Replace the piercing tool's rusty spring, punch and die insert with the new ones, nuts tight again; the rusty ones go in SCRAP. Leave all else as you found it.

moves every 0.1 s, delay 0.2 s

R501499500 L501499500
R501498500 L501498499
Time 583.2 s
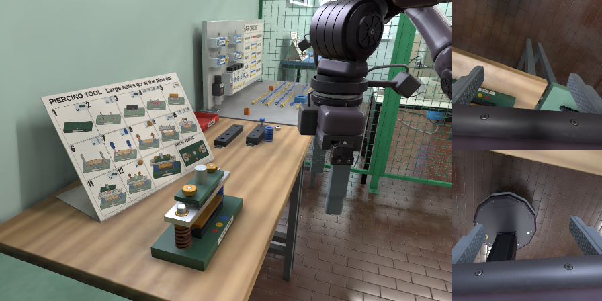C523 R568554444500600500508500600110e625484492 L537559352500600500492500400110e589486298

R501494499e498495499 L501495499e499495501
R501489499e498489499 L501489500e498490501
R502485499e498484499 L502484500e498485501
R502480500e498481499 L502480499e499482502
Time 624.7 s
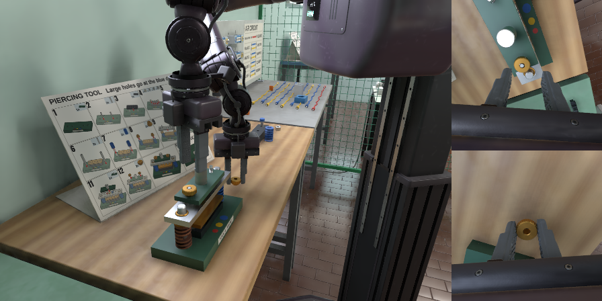C523 R507601434501600500599499511026e482492492 L486564379500600500566500425038e507455320

L501500499
hold
hold
R501507501 L498510501
R500514501e504512504 L495521502
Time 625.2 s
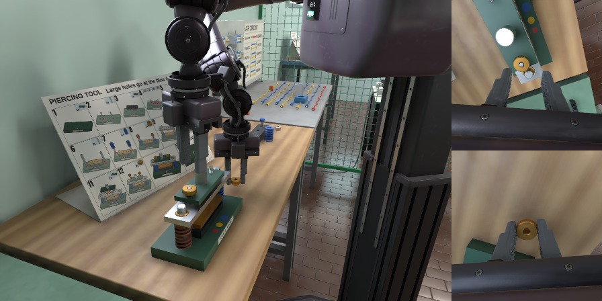C523 R507601433500600500599499511026e481492491 L486564379500600500566500425038e508455319

R500514501e506515506 L496527502500499500500
R501509500e505512505 L498526502
Re502505503 L500520500
L501512500500500500482
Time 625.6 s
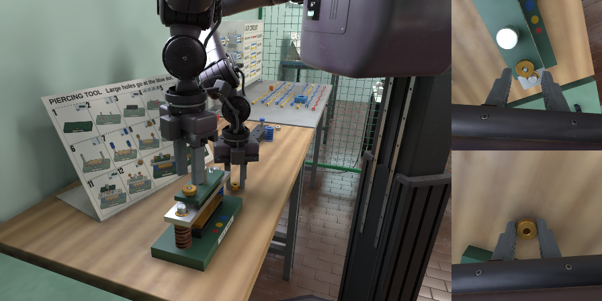C523 R507606434501600500599499511026e483498493 L484573380500600500567500425038e504462323

L502506499
L501501499
R501500500
hold
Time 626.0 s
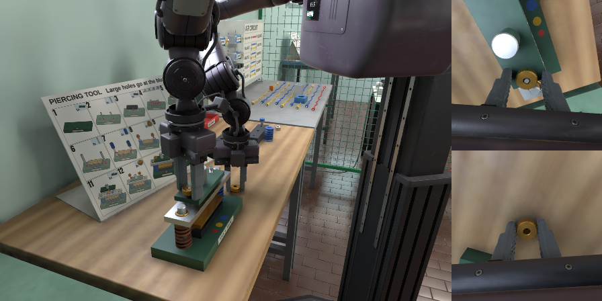C523 R507607434500600500599500511026e484498493 L484578380500600500567499425034e503465323

hold
hold
L501499499500500501490
hold
hold
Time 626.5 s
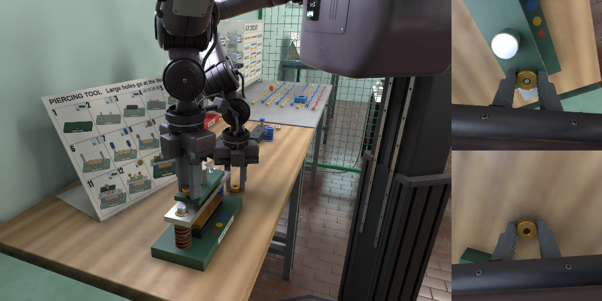C523 R507607434500600500599500511026e484498493 L484578380500600500567499425027e503465323

R501501500500500500516 L501499499500477500500
L501499499500454500500
L501499499500446500500
L501499499500446500500
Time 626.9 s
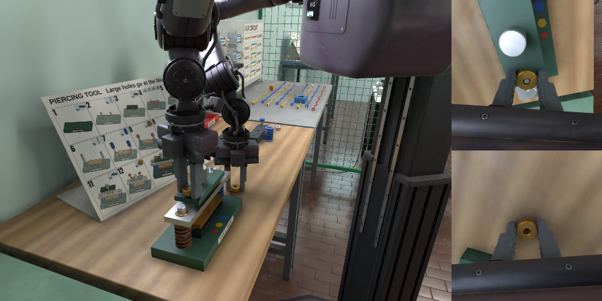C523 R507607434501600500599499511026e484498493 L484578380500600500588500453027e503468322

L501499499500446500500e501512495
R501498499 L501499499500446500500
R501487499 L501499499500446500500
R501478499500504501530 L501499499500446500500
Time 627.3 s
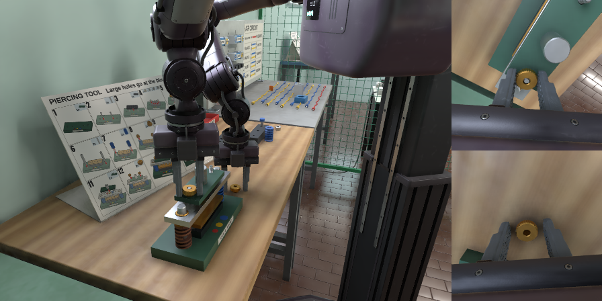C523 R507607434501600500599499511042e484498493 L484578380500600500597500523027e504472319

R500480499500522501500 L501499499500446500500
R500486500500541500500 L501499499500446500500
R500490500500550500500 L501499499500446500500e502510496
R500491500500552500500e503502506 L501499499500446500500
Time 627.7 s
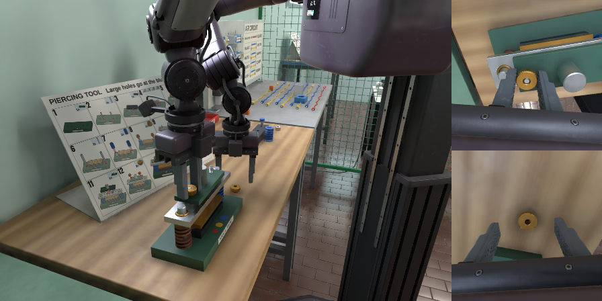C523 R507599434500600500598500478072e485496496 L484578380500600500539500592027e505480316

R499491500500552500500 L501499500500446500500e499501502
R499491499500553500500 L501499500500446500500
R500491500500553500500 L501499500500446500500e499497501
R500491501500553500500 L501499500500446500500
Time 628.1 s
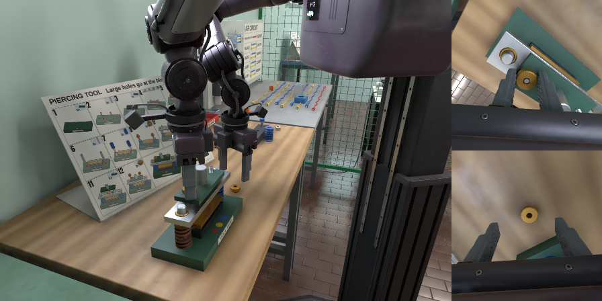C523 R506595434500600500560500420072e486496499 L484578380500600500468500595027e506482315

R500491500500553500500 L501500500500446500500e500503500
R500491500501552500500 L501500500500446500500e499497501
R499491500501552500500 L501500500500446500500
R499492500500553500500e497491500 L501500500500446500500e498499501
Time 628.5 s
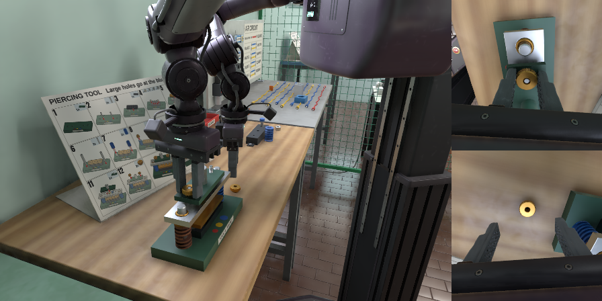C523 R506592434500600500483500401072e488498501 L484578380500600500408500540027e506482315

R499492500500553500500e496489499 L501500500500446500500e498498501
R499491500500553500500e495487498 L501500500500446500500e499499501
R500491500500553500500e496490499 L501500500500446500500e499500499
R499491500500552500500e496488498 L501500500500446500500
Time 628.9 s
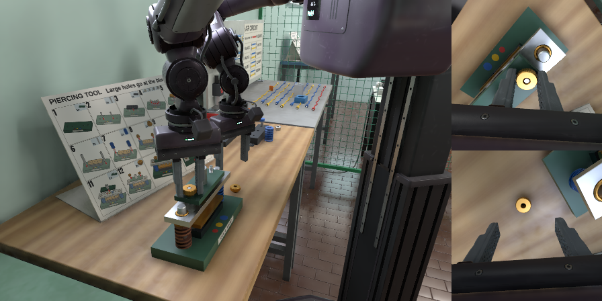C523 R505588434500600500417500444072e488496502 L484578380500600500409500460027e505481315

R500492501500550500500e497490499 L501500500500446500500e500500500
R499493500500546500500e499495501 L501500500500450500515e500498501
R500496500500528500500 L501499500500469500510
R501498500500509500500 L501499499500493500500
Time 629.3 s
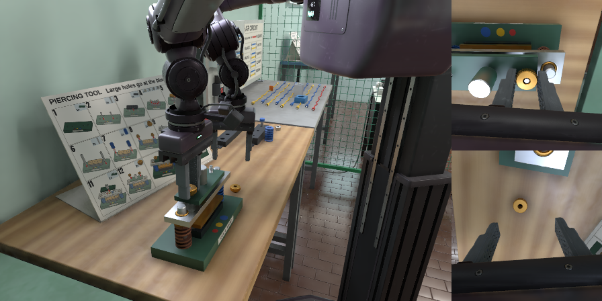C523 R504584434500600500402500519072e486491501 L484578380500600500467499405027e505482316

L501499499500521500500
L501499500500543500500e497489504
L501499500501552500500
L501499500500554500500
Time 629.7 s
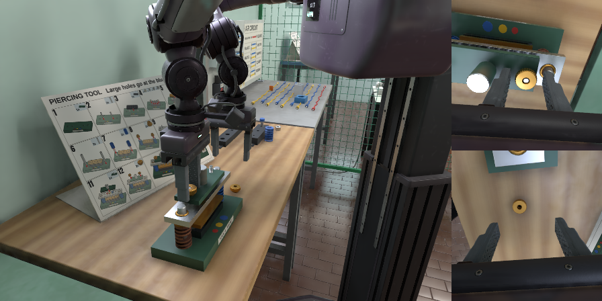C523 R504584435500600500406500535072e487491501 L484578380500600500453500412037e505480316

L501499500500554500500e497486507
L501499500500554500500
L501499499500554500500
L502500499500554500500e498486507
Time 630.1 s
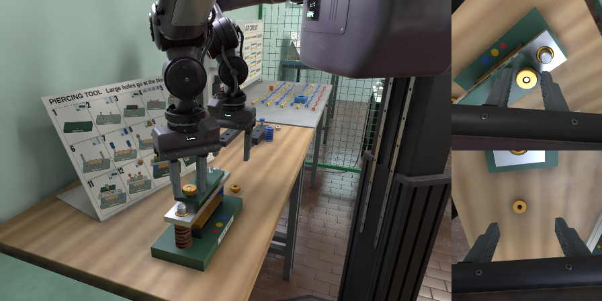C523 R504584435500600500406500535072e487491501 L484578380500600500403500475037e504474318

L501500500500554500500
L501499500500554500500
L501499500501554500500e499486508
L501499499501554500500
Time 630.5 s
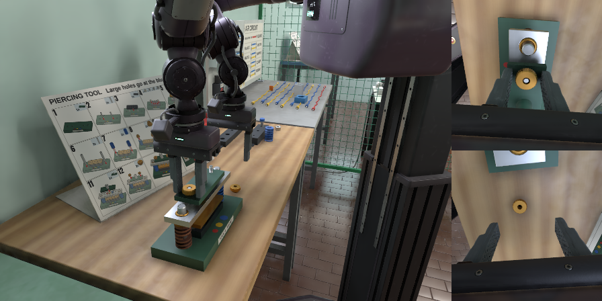C523 R504584435500600500406500535072e487491501 L484578380500600500411500546037e503469321

L502499499500554501500
L502499500500553501500e499485512
L501499499500553500500
L500499499500554500500e500491508
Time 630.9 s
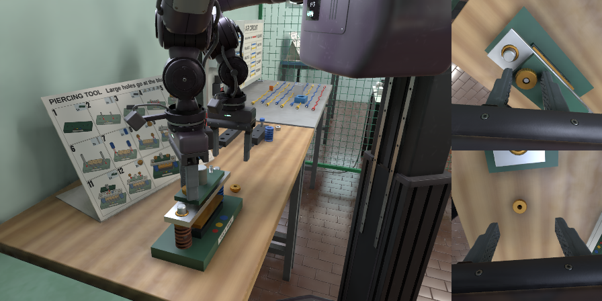C523 R504584435500600500406500535072e487491501 L484578380500600500474500597037e503463324

L501500499500554500500e500495504
L502500500500554500500e499502501
L501499499500554500500
L501499499500554500500e500499500
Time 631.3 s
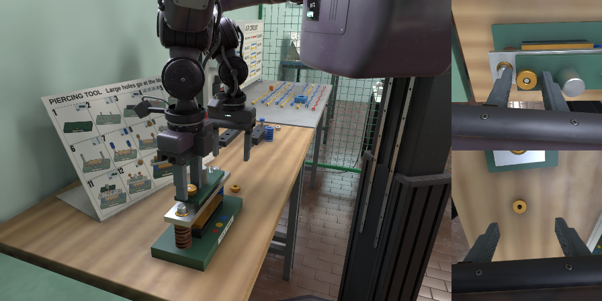C523 R504584435500600500406500535072e487491501 L484578380500600500563500578037e503458328

L501499500500554500500e500500499
L501500500500553500500e499502501
L501500499500554500500e500501498
L501500499501554500500e500500500
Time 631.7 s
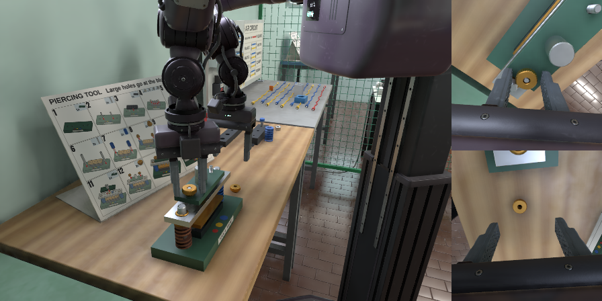C523 R504584435500600500406500535072e487491501 L484578380500600499599500517037e503457329

L501499499500554500500e500501498
L501499500500550500483
L501500500500531500500
hold
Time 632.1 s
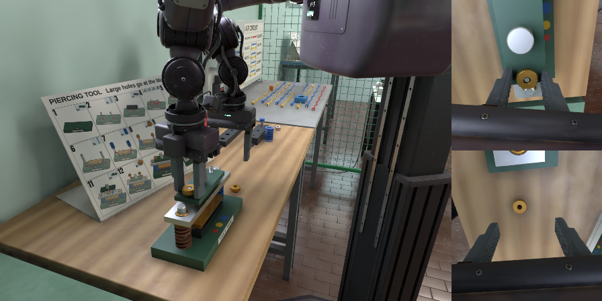C523 R504584435500600500406500535072e487491501 L484578380500600500579500439037e503458328

hold
hold
hold
hold
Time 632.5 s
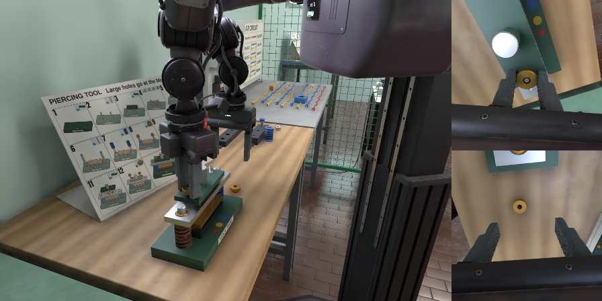C523 R504584435500600500406500535072e487491501 L484578380500600500567500426027e503456330

hold
L501499500500477500490
L501499500500454500500
L501499500500447500500
L501499500500446500500
L501499500501446500500
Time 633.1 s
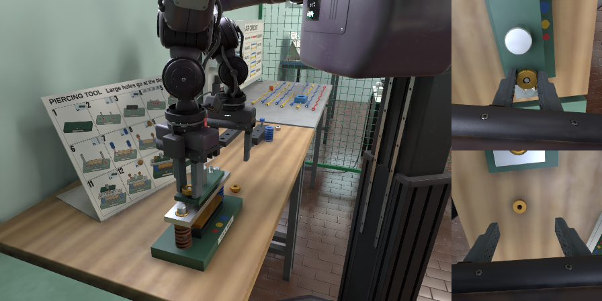C523 R504584435500600500406500535072e487491501 L484578380500600499588500453027e503459327

L501499500501446500500
L501499500500446500500
L501499500500446500500
L501500500500446500500e501513494
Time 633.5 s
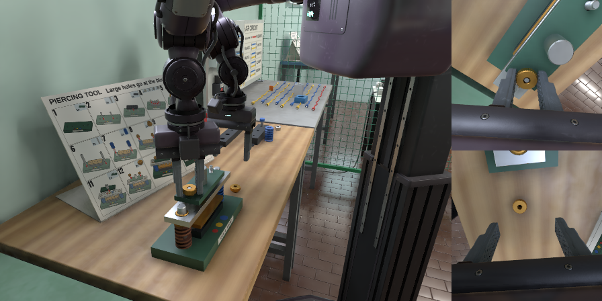C523 R504584435500600500406500535072e487491501 L484578380500600500590500543027e503469321

L501500500500446500500
L501500500500446500500
L501500500500446500500
L501500500500446500500
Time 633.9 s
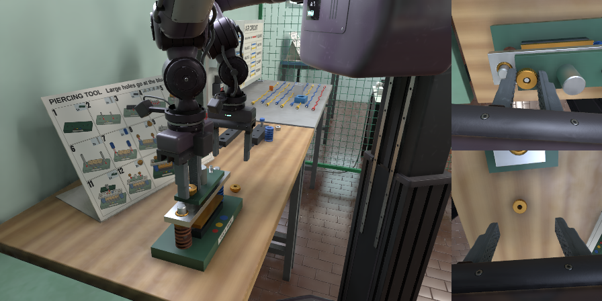C523 R504584435500600500406500535072e487491501 L484578380500600500529500596027e504475318

L501500499500446500500e501512497
L501500499500446500500
L500500499500446500500
L501500499500446500500e500502500
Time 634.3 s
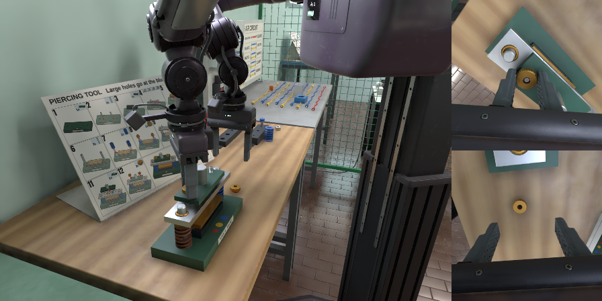C523 R504584435500600500406500535072e487491501 L484578380500600500458500591027e505479316

L501500499500446500500e499499502
L501500499500446500500e499499502
L501500499500446500500e499497501
L501500499500447500500e499501502
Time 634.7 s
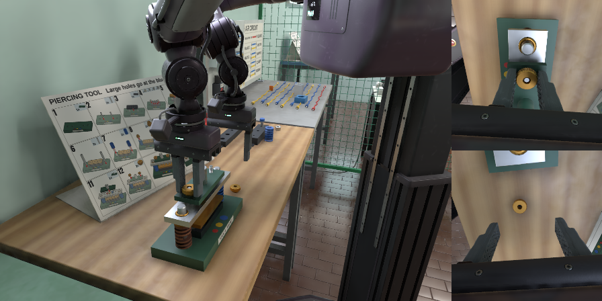C523 R504584435500600500406500535072e487491501 L484578380500600500402500520027e506481315

L501500499500446500500e499500502
L501500499500446500500
L501500499500446500500e499497501
L501500499500446500500
